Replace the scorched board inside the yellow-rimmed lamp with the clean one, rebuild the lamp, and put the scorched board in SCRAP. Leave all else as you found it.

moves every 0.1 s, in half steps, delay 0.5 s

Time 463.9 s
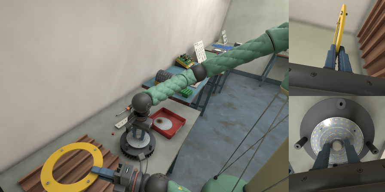C532 R505649389501600500408501539034e595590479 L467622326403501523501600500007e612572239

R407498550498494501500e458456454
R407502550500496503497
R414518546501496502500
R427542541501496502500
R453572528
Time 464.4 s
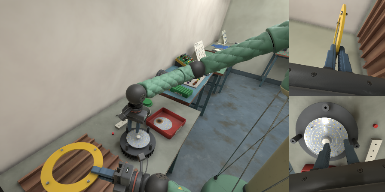C532 R493640395501600500407501537031e589581477 L467621326403501523501600500007e612572239

R484588513
R503562503
R507524502
hold
hold
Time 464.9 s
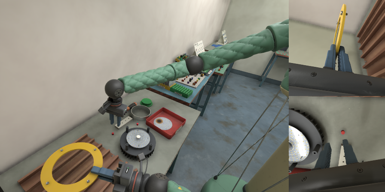C532 R470647406501600500406501534028e581573465 L467622326403501523501600500007e612572239

hold
hold
R500502497
R499508496
R501518494
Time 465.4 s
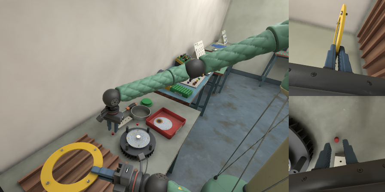C532 R469658407500600500406500534028e582576462 L467621327403501523501600500007e612572239

R503524500
R506522501
R504512502
R504504502
hold
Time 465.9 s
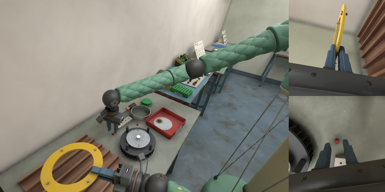C532 R469659406500600500406500534028e582576460 L467622326403501523501600500007e612572239

hold
R503496503500500500472
hold
hold
hold
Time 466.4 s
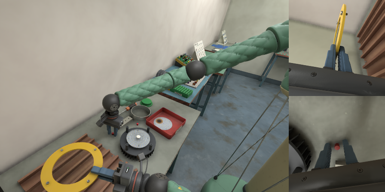C532 R469665406500600500406500534028e582577457 L467622326403501523501600500007e612572239

hold
hold
hold
hold
hold
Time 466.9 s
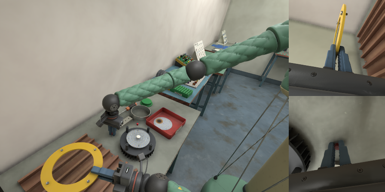C532 R469665406501600500406500534010e582577457 L467622326403501523501600500007e612572239

R504488502
R504476502
R504442502
R504410499
R515396490e487472519
R534404478e491480520
R558432458e503500513
R576462441e511518501
R585486434e517528492
R588494431e517530489
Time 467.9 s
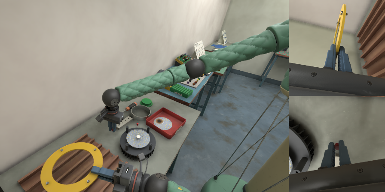C532 R469652406500600500406500534010e582574465 L467622326403501523501600500007e612572239

R590498430
R586502435
R579516439
R563528451
R540522470
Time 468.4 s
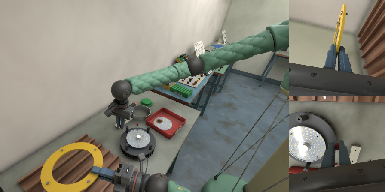C532 R486639393500600500406500534010e586579472 L467622326403501523501600500007e612572239

R517508492
hold
hold
hold
hold
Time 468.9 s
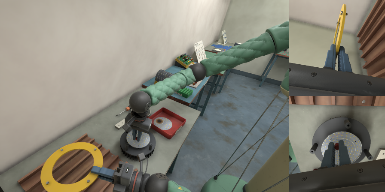C532 R505643377500600500406500534010e591587471 L467621326403501523501600500007e611572239

hold
hold
hold
hold
hold
hold
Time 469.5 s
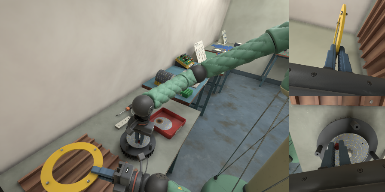C532 R506644377501600500406500534010e592587471 L467622326403501523501600500007e612572239

hold
R501508502
R503520503
R504524502
R504518502
R501514502
R501514502
R503518503
R503524503
hold
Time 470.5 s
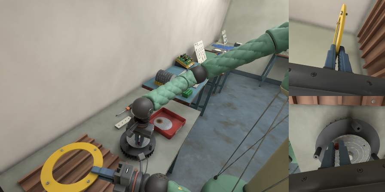C532 R506648377501600500406501534010e592589470 L467622326403501523501600500007e612572239

hold
hold
R503508503
R503496503
R503492503498500501500
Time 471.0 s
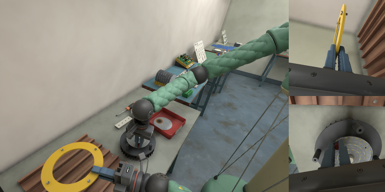C532 R506649377500600500406500534010e592589469 L467621327403501523501600500007e611572240

hold
hold
hold
hold
R503494503
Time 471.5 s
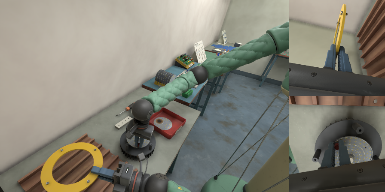C532 R506649377501600500406501534010e593589469 L467622326403501523501600500007e611572240

R503496503500500500515
hold
hold
hold
hold
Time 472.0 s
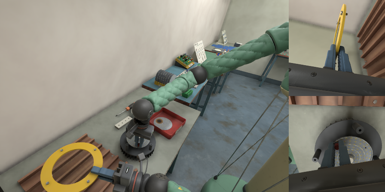C532 R506649377500600499406500533010e593589470 L467622326403501523501600500007e612572239

hold
hold
hold
R503486500
R502474506
R501456530
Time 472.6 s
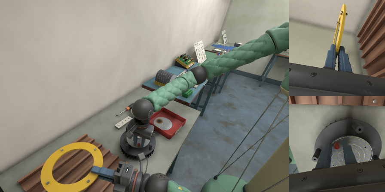C532 R506649377500600500406500534025e593589470 L467622326403501523501600500007e612572239

R501450558
R499462588e501480556
R499486604
R498496615
R499498617500500500503
R498498612
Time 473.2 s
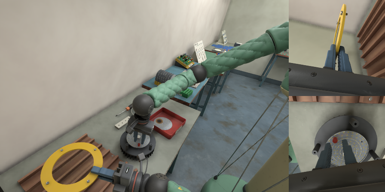C532 R505642383500600500406500534025e593587476 L467622326403501523501600500007e611572239

R498502612
R499520607
R499542594
R499574560
R501590527
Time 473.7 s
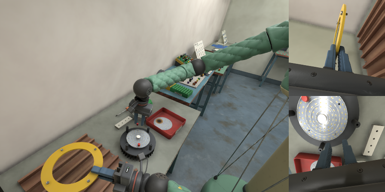C532 R504640411500600499406500533028e599585497 L467621326403501523501600500007e612572239

R502564506
R503522500
R502498499500500500500
hold
hold
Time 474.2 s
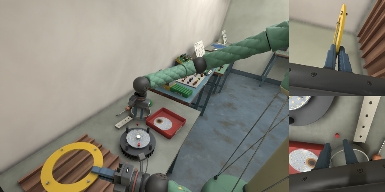C532 R503654430500600499406500533028e606587505 L467621326403501523501600500007e612572239

hold
hold
R500502497
R498510494
R499520496
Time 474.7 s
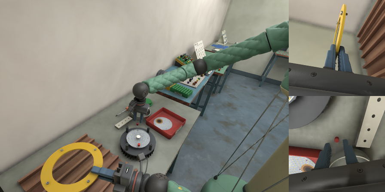C532 R504658430501600500406501533028e606588504 L467621326403501523501600500007e612572239

R502524499
R503522503e489502480
R503516503
hold
hold
R501496502500500500471
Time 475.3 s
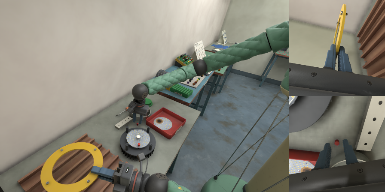C532 R503661429501600500406501533028e606590502 L467622326403501523501600500007e612572239

hold
hold
hold
hold
hold
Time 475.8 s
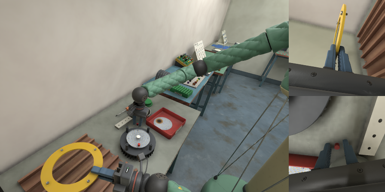C532 R503664429501600500406501533028e606589502 L467621326403501523501600500007e612572239

hold
R503492503
R503478503
R501440502
R502404496
R504392476
R505406452
R503436421
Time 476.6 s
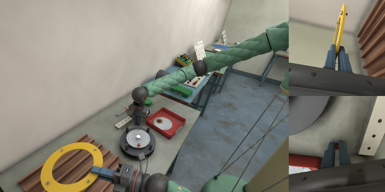C532 R503664429501600500406501533010e606589502 L467622326403501523501600500007e612572239

R503470399
R504506397
R505524414
R506522447
hold
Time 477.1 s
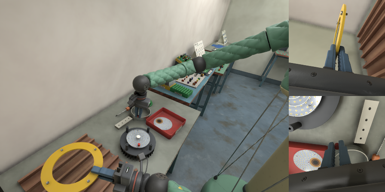C532 R503643424500600500406500533010e602584504 L467621326403501523501600500007e612572239

hold
hold
hold
hold
hold
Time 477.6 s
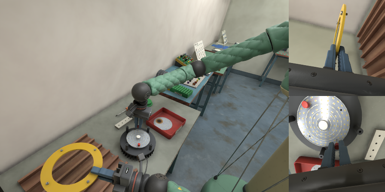C532 R504644402501600500406501534010e597587489 L467622326403501523501600500007e611572239

hold
hold
hold
hold
hold
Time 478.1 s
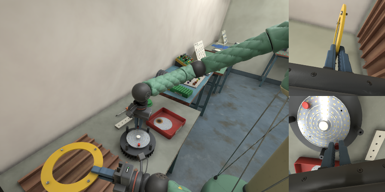C532 R504644402501600500406501533010e597587488 L467622326403501523501600500007e612572239

R501510502e491496486
R501522502
R501522502
R504518502
R504514502
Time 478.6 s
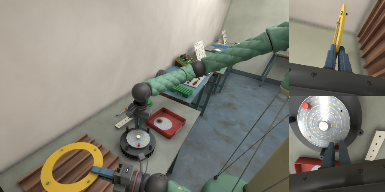C532 R504644402501600500406501533010e597587489 L467621326403501523501600500007e612572239

R504514502
R503518503
R503524503
hold
R503526503
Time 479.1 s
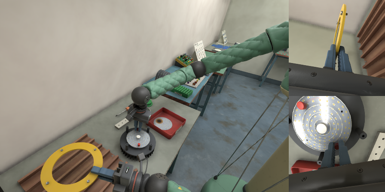C532 R504649402501600500406501533010e597588488 L467622326403501523501600500007e612572239

hold
hold
hold
R503510503
R503496503
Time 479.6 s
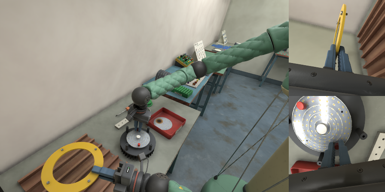C532 R504649402501600500406501533010e597587487 L467621327403501523501600500007e611572240

R503494503
hold
hold
hold
hold
R503496503
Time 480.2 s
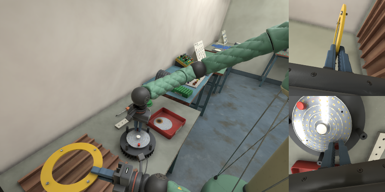C532 R504649402502600500406502533010e597588488 L466622326403501523501600500007e611572240

R503496503500500500515
R503498503
hold
hold
hold
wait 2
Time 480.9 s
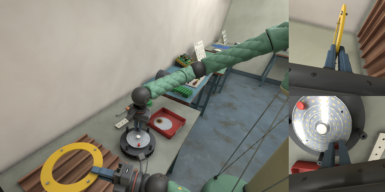C532 R504649402501600499406501533010e597588488 L467621326403501523501600500007e612572239

R503496500
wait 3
R501488502
R501476507
R497458531
R492450560
R486460591
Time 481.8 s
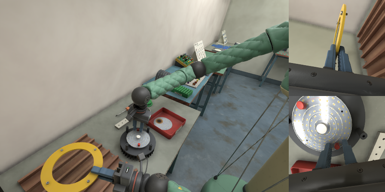C532 R504649402501600500406501533025e597588488 L467622326403501523501600500007e612572239

R484484608500500500497
R484498613
R482498615500500500496
R481498613e508476542
R482498615
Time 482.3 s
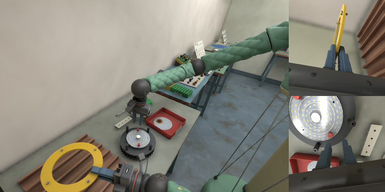C532 R501640413500600500406501533025e598584496 L467622326403501523501600500007e612572239

R482502615
R486514607
R488546584
R493570552
R498554520
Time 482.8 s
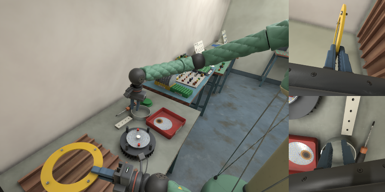C532 R496640442501600500406501533021e603579511 L467622326403501523501600500007e612572239

R499518506
hold
hold
hold
hold
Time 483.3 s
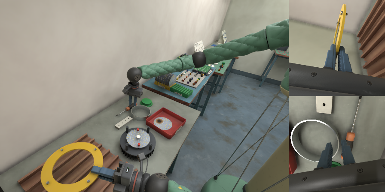C532 R493652460501600500406501533021e607580515 L467622327403501523501600500007e612572239

hold
hold
hold
hold
hold
hold
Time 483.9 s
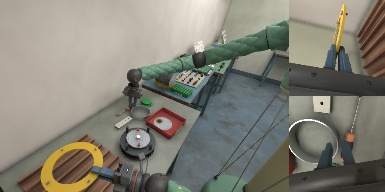C532 R493652460501600500406501533021e607580515 L467622327403501523501600500007e612572239

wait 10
R500516500
R502534499
R502536499
R501524502
hold
R504502502
hold
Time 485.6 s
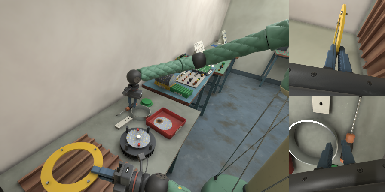C532 R493656460501600500406501533021e607581514 L467621326403501523501600500007e612572239

R501496502498500501478
R501496502
R501498502500500500500
R503498500
hold
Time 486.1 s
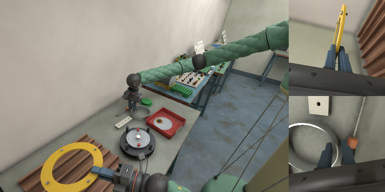C532 R493659460501600500406501533021e607582513 L467621326403501523501600500007e612572239

hold
hold
hold
R501492502
R501480502
R501444502
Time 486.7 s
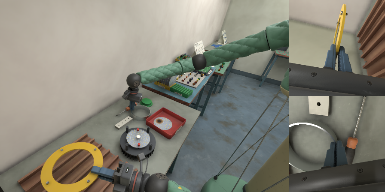C532 R493659460500600499406501533002e607582513 L467622326403501523501600500007e612572239

R503412500
R503394495e478464508
R504400479
R500430449
R497470417
R495490399
R495496396
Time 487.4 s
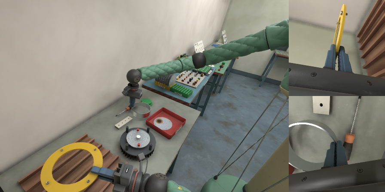C532 R492650460500600500406500533002e607580516 L467622326403501523501600500007e612572239

R498498396
R499496398
R499494398
R497496402e459500417
R496496400
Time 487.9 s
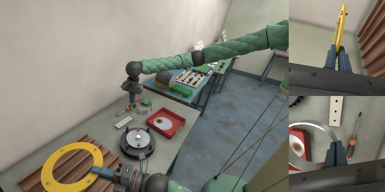C532 R492635441501600500406501533002e599577507 L467622326403501523501600500007e612572239

R496498400
R497506402
R499514416
R501510448
hold
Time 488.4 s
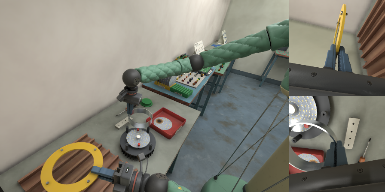C532 R491636417501600500406501533002e593579493 L467621326403501523501600500007e612572239

hold
hold
hold
hold
hold
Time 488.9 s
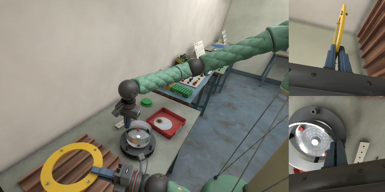C532 R490638394501600500406500533002e588580477 L467622326403501523501600500007e612572239

hold
hold
hold
hold
hold
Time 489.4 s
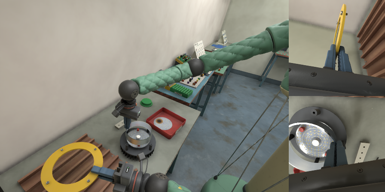C532 R490638395500600500406501533002e588580476 L467622326403501523501600500007e612572239

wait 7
R501500502
R500518503
R500536503
R501538504
R501528502
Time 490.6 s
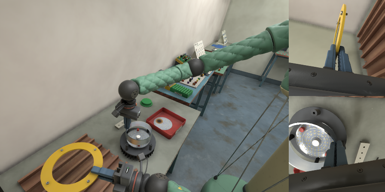C532 R490638395500600500406501533002e588580477 L467622326403501523501600500007e612572239

R501522502
R504520502
R503510503
hold
hold
